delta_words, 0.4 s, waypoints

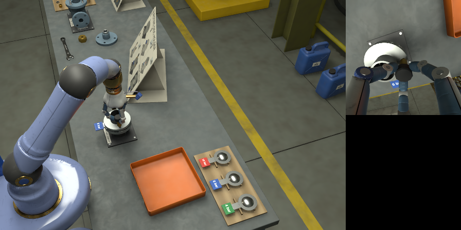R -223 1074 995, 0 100 -1, -47 -1 -88, 25, tips 0 -19 146, 18 10 147, -19 11 146. Base. Camera 1222, 0 73 68, 100 0 0

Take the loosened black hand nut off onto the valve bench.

R left 1 up 4 tipaway 0 close 15t500516492i477489487m522489488 B500500500
